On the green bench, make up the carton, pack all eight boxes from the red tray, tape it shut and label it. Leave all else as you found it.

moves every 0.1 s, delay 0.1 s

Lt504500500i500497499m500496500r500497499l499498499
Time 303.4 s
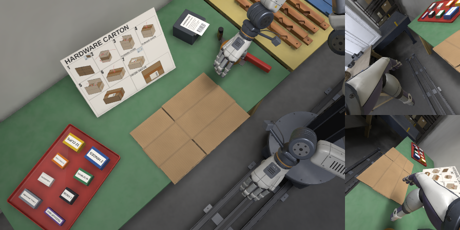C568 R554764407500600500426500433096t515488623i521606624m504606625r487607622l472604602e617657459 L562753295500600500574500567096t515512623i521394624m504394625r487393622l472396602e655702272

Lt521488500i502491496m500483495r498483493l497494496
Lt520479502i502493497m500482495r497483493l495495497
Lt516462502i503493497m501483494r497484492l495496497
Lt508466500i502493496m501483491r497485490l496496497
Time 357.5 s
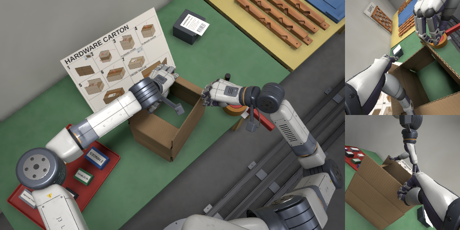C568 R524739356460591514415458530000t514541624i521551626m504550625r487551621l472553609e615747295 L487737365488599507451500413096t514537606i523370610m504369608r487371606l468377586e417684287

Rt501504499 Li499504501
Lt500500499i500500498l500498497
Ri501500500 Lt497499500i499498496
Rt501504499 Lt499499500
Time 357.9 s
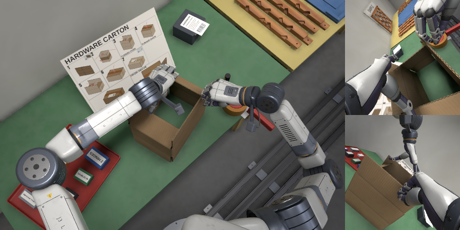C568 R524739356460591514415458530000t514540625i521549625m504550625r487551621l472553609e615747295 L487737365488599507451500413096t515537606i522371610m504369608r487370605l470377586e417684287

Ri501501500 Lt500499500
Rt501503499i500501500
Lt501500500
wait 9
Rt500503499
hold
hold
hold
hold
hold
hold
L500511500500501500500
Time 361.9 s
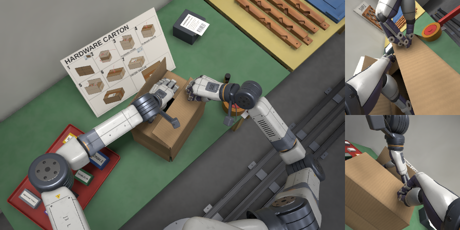C568 R512751367460590516417457534000t515541624i522549625m504549624r487551621l472553609e603752300 L486762365488599508446500416096t514536606i521370607m504369608r487370605l470377586e417698287

R507521514t500517493i499492496m500496498 L501503500
R505515510t503530485i498483492m501492496 L501492500m501503502
Rt505537478i497479488m501490494 L501478500i501501501
R501507503500501499500t505534480i498478488 L501464501t499500500i499500500m499501500e496477499
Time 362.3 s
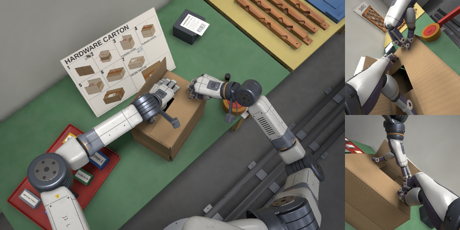C568 R514756371460590516417457535000t515546622i522551626m504549624r487551621l472553609e603753300 L486761364488599508446500416096t517537606i523371607m505370609r487370605l470377586e417698287

R501506501 L500457501t498500500m499499499e497472500
Rt505532480i498476488 L497455501t497500500i498499500
Rt506533480i498475488m499490495 L493455501
L486455499
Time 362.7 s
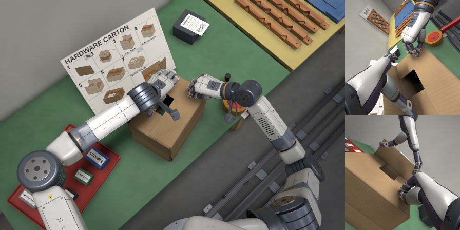C568 R514756371461590517417457535000t515549622i521553626m506549624r487551621l472553609e603753300 L486741364488599508446500416096t516536606i522370607m504370609r487370605l470377586e416688287

L481455499
Rt505526485i497479490m500492496 L480460499
Rt504522488i497481491m501493497 L484469499e492482492
Rt504521488 L491483500
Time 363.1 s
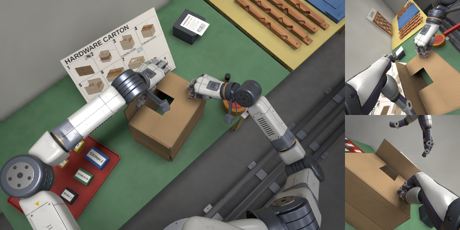C568 R514756371461590517417457535000t514550622i522553626m503549624r487551621l472553609e603753300 L478724363488599508446500416096t515536606i521370607m504370609r487370605l470377586e411680283

Rt505523487
Rt505527483i495480490m501491496 L500501502
Rt504524486i495482491m500492496
Rt502516491i496487494m500494498
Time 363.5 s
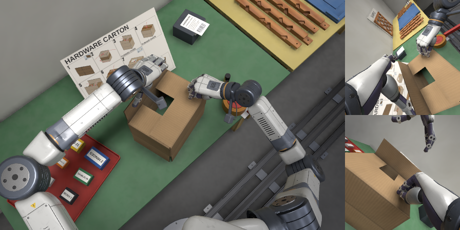C568 R514756371461590517417457535000t515551621i523551626m505550624r487551621l472553609e603752299 L477721363488599508446500416096t515536606i521370607m504370609r487370605l470377586e410677282

Rt501509495i498491496m499497499
Rt501499499i500495499m500500501
Rt500495501i500498500m499501502 L500501503
hold
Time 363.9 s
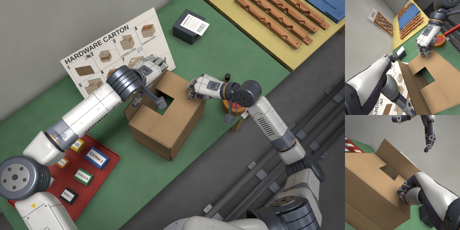C568 R514756371461590517417457535000t514549621i524552626m503549624r487551621l472553609e603752299 L477721363488599508446500416096t515536606i521370607m504370609r487370605l470377586e410677282

Rt500503498i498494498m500500501
Rt502519491i497486494m501496498
Rt505532481i496478489m501492496
Rt505532480m501491495
Rt506530481 Lt506494508i504499501m500505507r497503505l493501501
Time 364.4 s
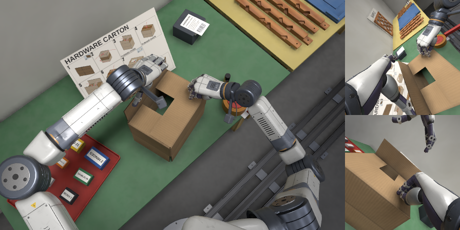C568 R514756371461590517417457535000t513552620i522548625m502549624r487551621l472553609e603752299 L477721363488599508446500416096t515536606i521370607m504370609r487370605l470377586e410677282

Ri498481490 Lt507484513
Rt508527483i498480489 Lt507479514i503499500m500505506r497502504
Rt506521488i498484492m503492497 Lt512479510i501497498m500500503r499498500l498499499
Rt506520489m503493497 Lt513469508i501496497r499496499
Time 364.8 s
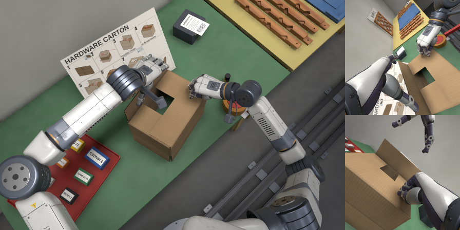C568 R514756371461590517417457535000t513554620i521548625m502549624r487551621l472553609e603752299 L477721363488599508446500416096t522520620i525369608m504375615r484372609l464380589e410677282

Rt504514493i499489495m502495498 Lt513457506i500497499m500497501r500496498
Rt502510494i498491496m501495498 Lt512455501i500497499m500496500r500495498l500501500
Rt500504497i498495498m500497499 Lt507455494i500498498m500495499r500495497l500501501
Rt499497500i497500500m500499500 Lt504457488m500495499r500495497l500501501
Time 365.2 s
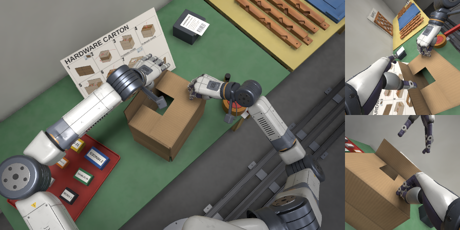C568 R514756371461590517417457535000t515554620i525547624m503550624r487551621l472553609e603752299 L477721363488599508446500416092t539474626i525364605m504370616r484366607l464379588e410677282

Rt499492502i499502501m500500501 Lt499467488i500499499m500495498
Rt499493502 Lt498478489m500495498
Rt498493501 Lt497489493m500495498
Ri501501500 Lt497496494m500495498
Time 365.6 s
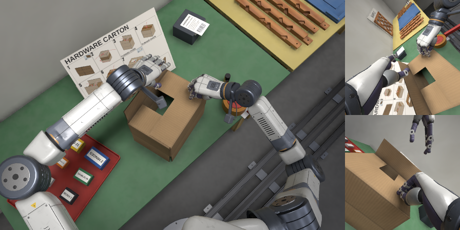C568 R514756371461590517417457535000t514551619i523549625m503549624r487551621l472553609e603752299 L477721363488599508446500416054t539432613i525362604m504364614r484362604l464379588e410677282

L499502501500501498500t512494487m500496498
Rt498494501 L492509502501507491500t516491484m500496498
Rt497494501i501503501 L483516502502515483500t513491484m500496498
Rt497493501 L476521502504519478500t508491484m500496498
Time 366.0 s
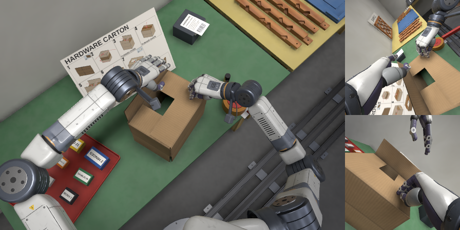C568 R514756371460590517417457535000t514550618i524548625m503549624r487551621l472553609e603752299 L475723363497600509440506420049t550425599i525363604m504358612r484362604l463379589e408680280

Ri501503501 L473522503505520476500t505492485m500497498
Rt496494502 L473523504505521475500t503493486
Rt496494501i502504501 L475524505504521475500t501494489
Ri502504502 L476526505504520475500t499496491
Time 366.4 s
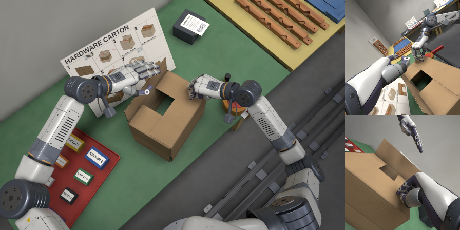C568 R514756371461590517417457535000t514549618i524548625m504548624r487551621l472553609e603752299 L466731364534593511426534442042t557416581i525363604m504355609r484362604l463379589e400702273

L479528504504519477500t499497494
L485531502504515483500t498498495
L494532500502509490500
Rt495495502 L503531495500504496500t499499498
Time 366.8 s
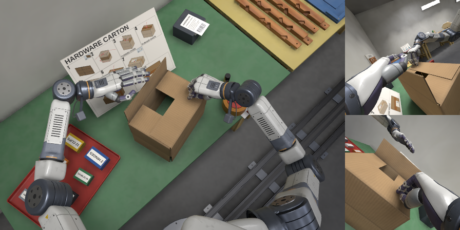C568 R513756371461590517417457535000t515548617i526552626m504547623r487551621l472553609e603752299 L459742365561579505428558462038t555411573i525363604m504355609r484362604l463379589e410719276

L510527491500501499500t499499498
L515521485t500499498e492515485
L518515480t500499497
L520515477t501499497r499501501
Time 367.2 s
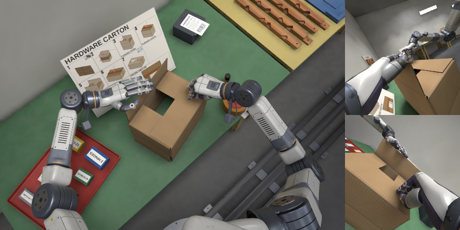C568 R514756371461590517417457535000t515547618i526552626m504547623r487551621l472553609e603752299 L463752360563577504429560464036t553410570i525363604m504355609r483360603l463379589e412725273

Ri499499499 L520519477t501500496r500504504
Rt495496501 L518524479t502502497r501508507
L517529481t504504497r503510509
Ri500499500 L512532485501501503500t505505499
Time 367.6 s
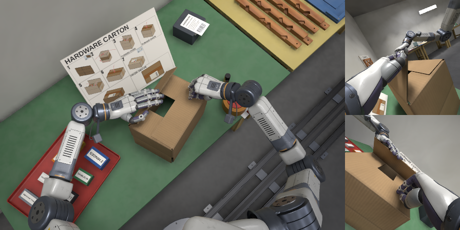C568 R514756371461590517417457535000t515547618i525552626m504547623r487551621l472553609e603752299 L471758351563577504429560463035t553409565i525363604m504354609r482359601l463379589e408732265

L509534489503501506500t502505501m500501501r503508507e499510491
L505533494503501506500t500498505l498501500e501507494
Ri499499500 L502532496502500505500t494495507m499503503e503508496
L500529498501500503500t490493507m498503504e506508497
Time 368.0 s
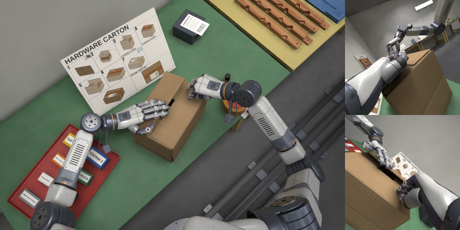C568 R514756371461590517417457535000t515547618i526551626m504547623r487551621l472553609e603753300 L475770347559581507425557466038t556412567i525363604m505354609r483360602l463380589e408737261

L499526499t498497503m497503504l499500500e507508499
Ri499498499 L499518500t503500498m498502502l500502503e505505500
L499517500t509503494l500504505
Lt510505492m500499498
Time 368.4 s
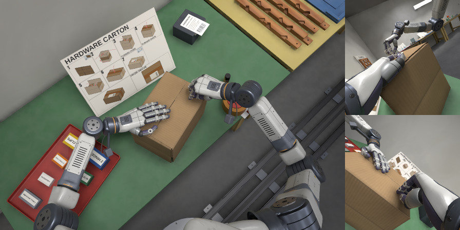C568 R514756371461590517417457535000t515547618i525552626m504548624r487551621l472553609e603752299 L475774347558581509425557467034t551407570i525363604m503354610r483360603l461378587e410739261

Lt509506493m500499497l500508508
Lt508506496m501499497r501508507
R501499503i500500501m499505502r500503501l499503501 Lt500503501m501502500
R501485503t494479505i500514503m498519505r500511502l497515503
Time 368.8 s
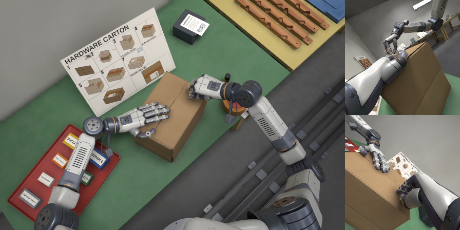C568 R514756371461590517417457535000t515547618i525551626m504548624r487551621l472553609e603752299 L475774347558581510424557468040t562413562i525362604m504353607r484360602l462378587e410739260

R509474508496505499500t495464504i500532503m498534504r499530502l498531502
R526473518491515496500t498457503i499538501m500535501r500532500l502531499e507487512 Lt491493505m499504505
R542483525486524494500t501469500i500533499m502523498r501524499l503520498 Lt493492508i500503502m499505507
R552496529482529494500t502484500i498517498m502515498r501512499l502511497 Lt496494510
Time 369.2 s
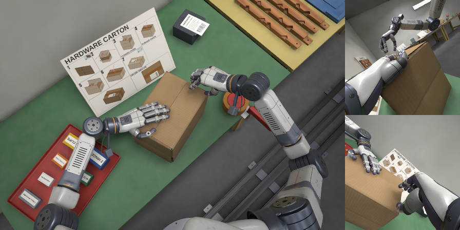C568 R522747375466593514421464550056t510510623i524580629m502582627r487581623l471583611e605749303 L475774347558581510425558469039t558411566i525362603m504353607r483360603l462379588e409739260

R556506528480531495500t502495500i498510497r500509499l500508497 Lt493495509m499506507
R556513524478531496500t502499501i498508498m500504499l500507498 Lt488496504i501502502m500507507
R556518519476530498500t502500501i499507498r500504499 Lt486497500m501508507
R555522515475529500500i500506498 L500517501
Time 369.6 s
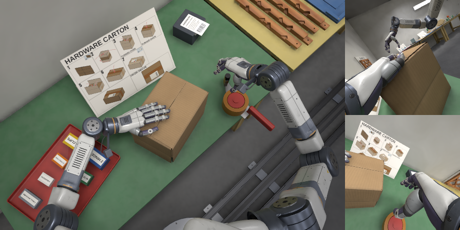C568 R545749384475597498451489586075t512501623i522590628m504592626r487592622l472592608e611743305 L475774346558581510425558468031t554405574i526364605m503355611r483361604l460379588e409739260

R553526511474528502500i500505498
R549529507473526504500i500505498
R545533503472524505500t501501500i500505497
R543537500471523506500
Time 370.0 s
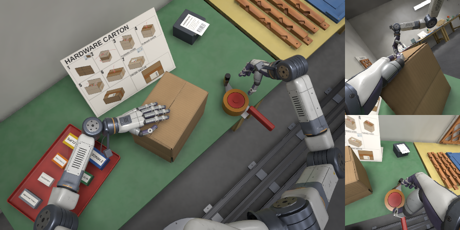C568 R567759385465590473487524596075t514501624i522591628m503592625r487592622l472594607e615740304 L475774346559580510425558468030t549405572i526365606m503356611r483362604l460380589e409739260

R540539497470522507500t501501501m501500500
R535541495469520508500i499498499
R531544494469518509500
R526546493469515510500
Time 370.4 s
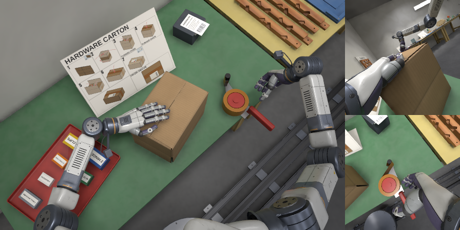C568 R582774382443567452510563577076t515502624i521594625m504592625r487592622l472594607e615739304 L475774346559580510425558468030t549405572i526365606m503356611r483362604l461380589e409739260

R521544492471512509500i500499500
R515536494477509507500
R512530496482506506500
R508524496486504504500
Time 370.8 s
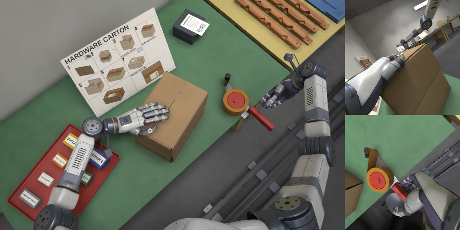C568 R590788378428541443510586549075t515502625i521592626m504592625r487592622l472594607e609737313 L475774346559580510425558468030t550406572i526365606m503356611r483362604l461380589e409739260

R504515498492502502500
R501507501
R500503503500500499500
hold
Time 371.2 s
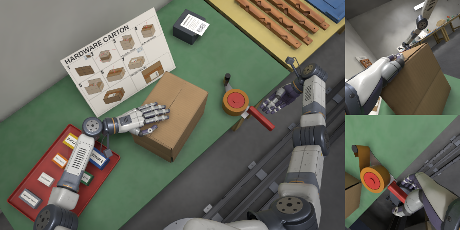C568 R592793376425530442508592538075t515502625i521592626m504592625r487592622l472594607e603732320 L475774346559580510425558468030t549405572i526365606m503356611r483362604l461380589e409739260

hold
hold
hold
hold
hold
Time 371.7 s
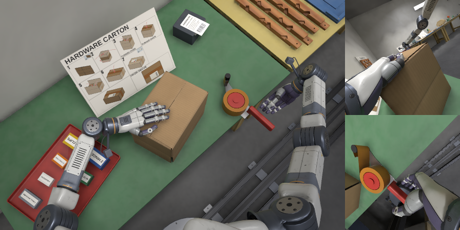C568 R592793376425531442508592538075t515502625i521592626m504592625r487592622l472594607e603733320 L475774346559580510425558468030t549405572i526365606m503356611r483362604l461380589e409739260

R499503504
R499504505
hold
hold
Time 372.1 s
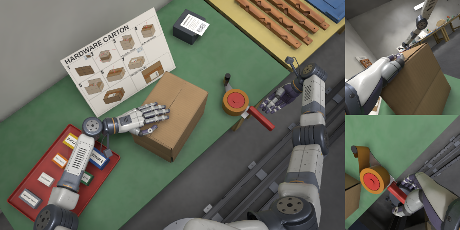C568 R592793376425531442508592538075t515502625i521592626m504592625r487592622l472594607e603732321 L475774346559580510425558468030t549405572i526365606m503356611r483362604l461380589e409739260

hold
R493512497
R485522492
R479525487
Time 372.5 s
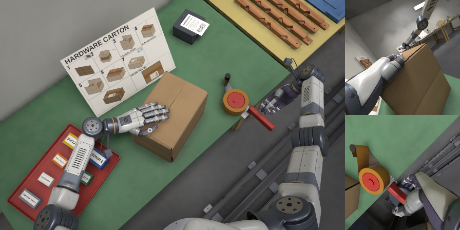C568 R591795376425531442508592538075t515502625i521592626m504592625r487592622l472594607e603733320 L475774346559580510425558468030t549405572i526365606m503356611r483362604l461380589e409739260

R478520485
R476515482
R476512482
R476511483
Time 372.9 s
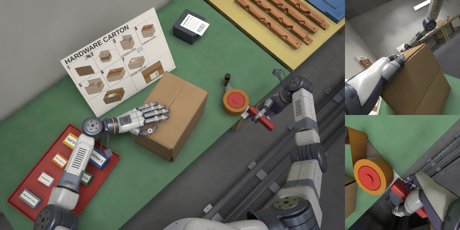C568 R582803368425531442508592538075t515502625i521592626m504592625r487592622l472594607e604744309 L475774346559580510425558468030t549406572i526365606m503356611r483362604l461380589e409739260

R478510485
R487506492
hold
hold
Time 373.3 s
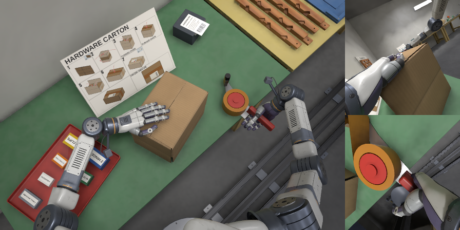C568 R573806361425531442509592538075t515502625i521592626m504592625r487592622l472594607e605751300 L475774346559580510425558468030t549405572i526365606m503356611r483362604l460380589e409739260

Rt501506500i500498500m500493500r500493500l500495501
Rt503519500i500489500m499487501r499484500l497491503
Ri500489500m498491503r497487501l497484504
Ri500490500m500483497r498483498l498484503
